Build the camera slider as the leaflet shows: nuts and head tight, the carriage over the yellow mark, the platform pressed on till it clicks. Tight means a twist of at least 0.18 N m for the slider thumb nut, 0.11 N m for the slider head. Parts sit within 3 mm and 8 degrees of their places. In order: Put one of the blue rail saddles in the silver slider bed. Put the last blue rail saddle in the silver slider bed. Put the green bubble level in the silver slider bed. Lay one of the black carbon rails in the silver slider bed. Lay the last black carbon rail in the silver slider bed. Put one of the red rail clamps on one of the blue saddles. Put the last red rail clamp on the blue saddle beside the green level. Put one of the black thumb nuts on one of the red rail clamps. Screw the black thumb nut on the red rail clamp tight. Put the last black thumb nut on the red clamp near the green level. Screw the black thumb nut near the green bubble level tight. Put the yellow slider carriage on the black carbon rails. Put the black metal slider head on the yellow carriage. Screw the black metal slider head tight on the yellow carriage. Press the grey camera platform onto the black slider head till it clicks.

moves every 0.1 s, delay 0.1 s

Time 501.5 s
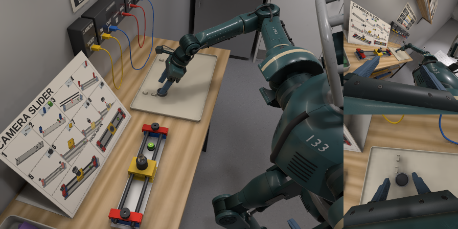C546 R491690475452587495489500599060e588626501 L541621300466512593584459536110e603675248

R501514500
R500510500
R500505500
hold
hold
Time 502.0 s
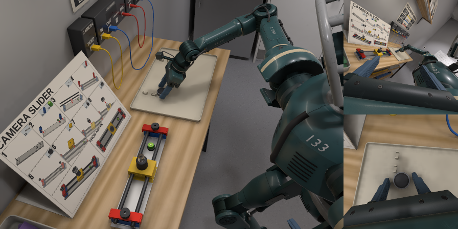C546 R491695475452587494489500599060e587626502 L541621300466512593584459536110e603675248

R500500501501500500460
R500500500501500500460
R500500500500500500460
R500500500500500500460
R500501500500500500490
R500501500500500500490
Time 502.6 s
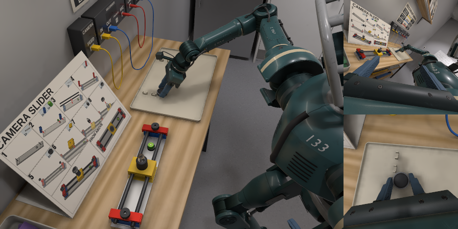C546 R491695475452587495489500599043e587626502 L541621300466512593584459536110e603675248

R500500500500500500490
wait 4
R500488500
R500475499
R500464498499500500500
R499462496e505503500
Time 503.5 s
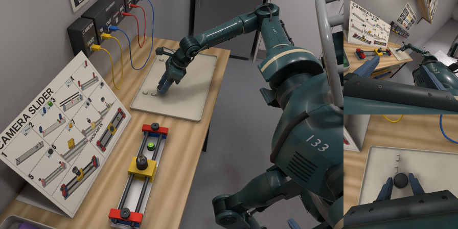C546 R491690475451587495489499599043e588626502 L541621300466512593584459536110e603675248

R499461493
R498463487
R498467475
R497472464
R496482453
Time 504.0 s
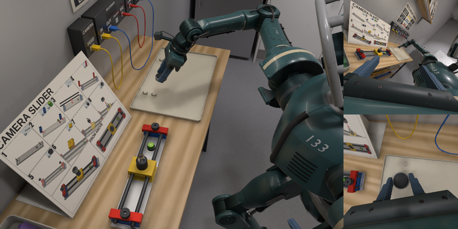C546 R491671469452587495489500599043e587627502 L541621300466512593584459536110e603675247

R495492446
R495498442
R495500442
R496500441
R496500441e444506482
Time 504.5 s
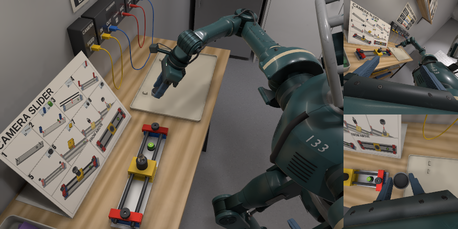C546 R490666439452587495489499599043e567630499 L541621300466512593584459536110e603675247

R496500441e444503477
R495500442
R496501442499500500500
R496500442
R496500444
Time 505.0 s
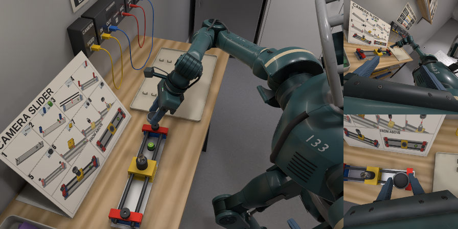C546 R488666409452588495489500599043e538633485 L541621300466512593584458536110e603675248

R496500447e460499456
R498501458
R499500470
R499500485
R499500494
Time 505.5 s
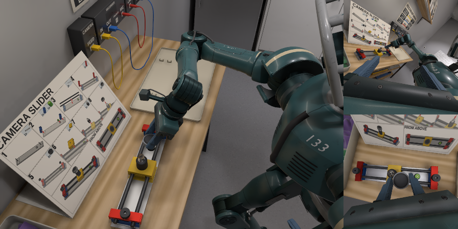C546 R487666387452588495489500599043e520633465 L541621300466512593584459536110e603675248

R500500500
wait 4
R499500499
R497500497
R496501496
R496501495
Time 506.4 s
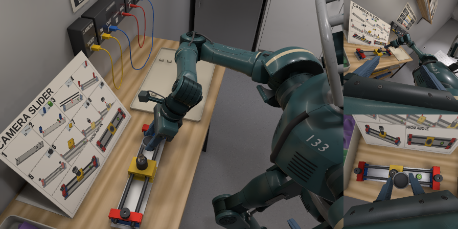C546 R487666386452588495489500599043e519633463 L541621300466512593584459536110e603675248

R496501495
R496501495
R496501496
R497500496
R497500496
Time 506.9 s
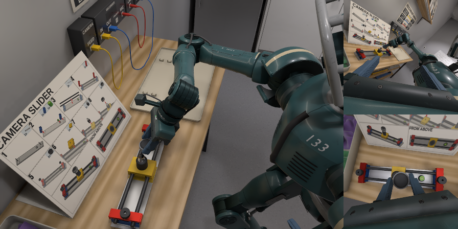C546 R485667384452588495489500599043e518634461 L541621300466512593584459536110e603675248

R496500495
R496501495
R496501495
R496501496
R496500496
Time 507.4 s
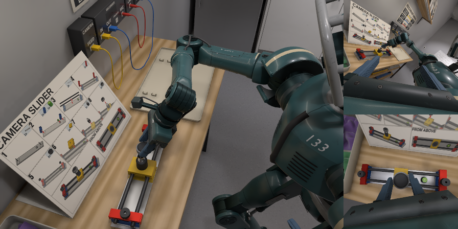C546 R483667382452588495489500599043e516634458 L541621300466512593584459536110e603675248

R497500496
R497501496
R497502496
R498503498
R499504500
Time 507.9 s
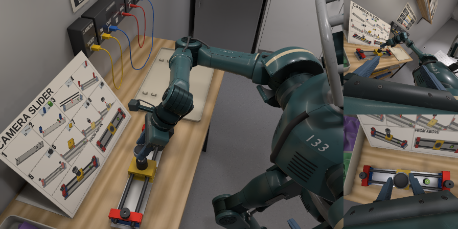C546 R481668379452588494489500599043e515634456 L541621300466512593584459536110e603675248

R500505501
R500505500
R501504500
R501504500
R500505500
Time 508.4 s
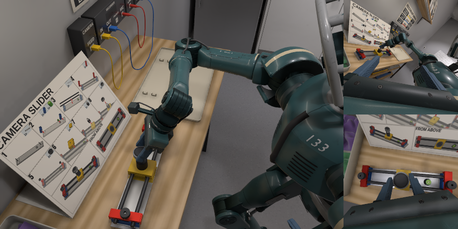C546 R481670379452588494489500599043e516635456 L541621300466512593584459536110e603675248

R500505500
R500505500
R500504500
R500506500501500500500
R500506500
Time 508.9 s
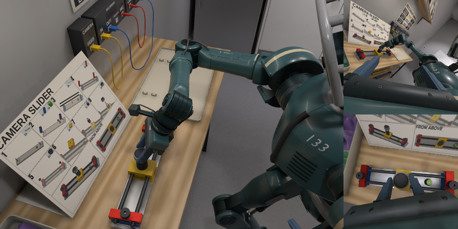C546 R481672379452587494489500599043e516636457 L541621300466512593584459536110e603675248

hold
hold
R499500500500500500500
hold
hold
hold
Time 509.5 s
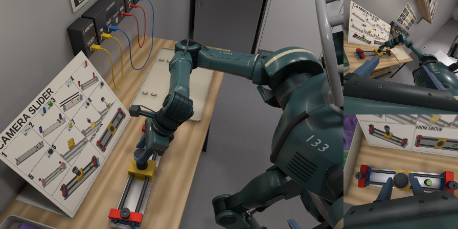C546 R481672379451587495489499599043e515636456 L541621300466512593584459536110e603675248

R500501500500500500514
R500501500500500500513
hold
hold
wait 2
R500491500499500499500
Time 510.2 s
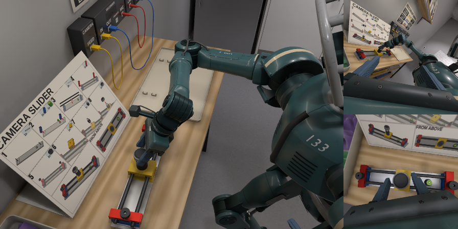C546 R481672379451587495489499599056e515636456 L541621300466512593584459536110e603675248

R501482501
R502471506
R505466512
R509467522
R513475532
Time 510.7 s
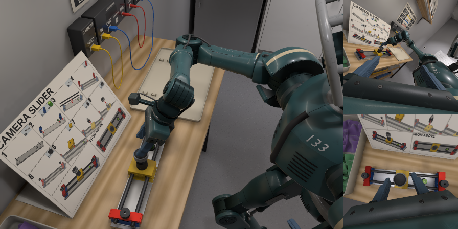C546 R482661382452587495489500599056e516631458 L541621300466512593584459536110e603675248

R517486541
R518493545
R519498547
R520500548
R519501545
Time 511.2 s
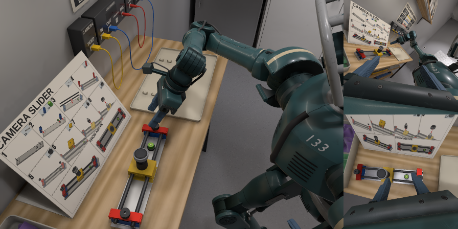C546 R489654400451587495489500599056e529629476 L541621300466512593584458536110e603675248

R518500542
R514500533
R510500523
R505501512
hold
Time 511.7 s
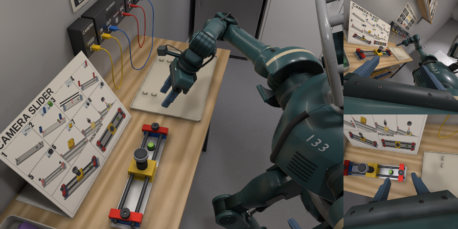C546 R497654421451587495489500599056e549630492 L541621300466512593584459536110e603675248

hold
hold
hold
hold
hold
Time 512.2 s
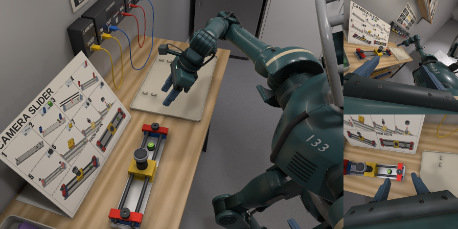C546 R498654422451587495489500599056e550630493 L541621300466512593584459536110e603675248

hold
hold
hold
hold
hold
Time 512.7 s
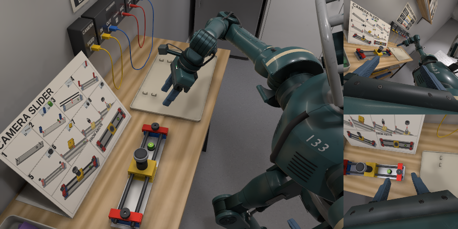C546 R498654422451587495489499599056e550630493 L541621300466512593584459536110e603675248

done
